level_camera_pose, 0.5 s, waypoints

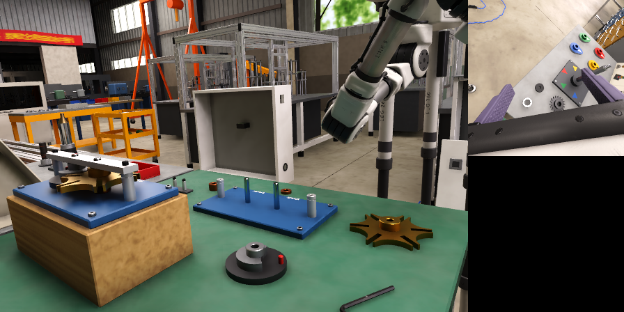R 490 -15 537, 72 64 -28, 13 -52 -85, 110. Base. Camera 1091, -2 22 98, 100 7 0
R622496384572564472513448415110 B500500500

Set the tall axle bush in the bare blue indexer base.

R604496384557572461561431461110
